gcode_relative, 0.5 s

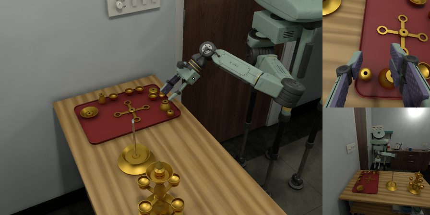R 720 91 116, 75 7 -66, 19 -98 11, 44. Base. Camera 1104 1181 915, -24 -76 -60, -95 32 -2

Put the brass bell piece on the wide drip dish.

G91 G1 X-29.2 Y-37.5 Z1.2 A0.0 B0.5 C-0.5 S43.7
